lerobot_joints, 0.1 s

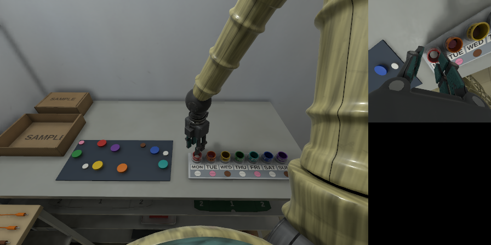R joints 152 16 2 135 -45 -23 109, 521 -268 90, 0 -1 -100, -95 -30 0, 37. Torso joints 633. Base. Head -24 42. Camera 126 -35 638, 67 -30 -67, -41 -91 0
{"j1.pos": 151.9, "j2.pos": 16.3, "j3.pos": 2.2, "j4.pos": 134.7, "j5.pos": -44.5, "j6.pos": -23.0, "j7.pos": 108.6, "grip.pos": 33, "t1.pos": 633.2, "forward.pos": 0.0, "left.pos": 0.0, "turn_left.pos": 0.0, "pan.pos": -24.4, "tilt.pos": 42.3}

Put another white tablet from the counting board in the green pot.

{"j1.pos": 149.9, "j2.pos": 12.6, "j3.pos": 7.5, "j4.pos": 132.8, "j5.pos": -40.3, "j6.pos": -22.8, "j7.pos": 112.8, "grip.pos": 33, "t1.pos": 633.5, "forward.pos": 0.2, "left.pos": 0.0, "turn_left.pos": 0.0, "pan.pos": -24.2, "tilt.pos": 42.3}
